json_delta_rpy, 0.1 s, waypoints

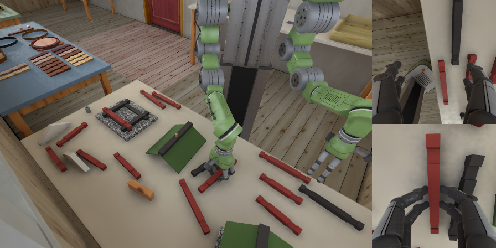R 519 -79 21, 0 0 -100, -60 -80 0, 19, tips 18 -17 147, 18 18 147, -18 17 147, -18 -18 147. L 466 301 110, 0 -1 -100, 77 -64 0, 126, tips 18 74 147, 18 -74 147, -18 -74 147, -18 74 147. Base. Camera 1004 -125 756, -70 -13 -70, -19 98 0

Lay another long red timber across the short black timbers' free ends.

{"right": {"position": {"x": -0.5, "y": 0.1, "z": -0.8}, "rotation": {"roll": 0.0, "pitch": 0.0, "yaw": -0.5}, "grip": 0.03, "thumb": {"thumb_x": 0.0, "thumb_y": 3.0, "thumb_z": -1.0}, "index": {"index_x": 0.0, "index_y": -5.0, "index_z": -2.0}, "middle": {"middle_x": 0.0, "middle_y": -6.0, "middle_z": -2.0}, "ring": {"ring_x": 0.0, "ring_y": 5.0, "ring_z": -2.0}}, "left": {"position": {"x": 0.1, "y": -0.7, "z": 0.1}, "rotation": {"roll": 0.1, "pitch": 0.0, "yaw": 0.0}}, "base": {"forward": 0.2, "left": -0.1, "turn_left": 0.0}}
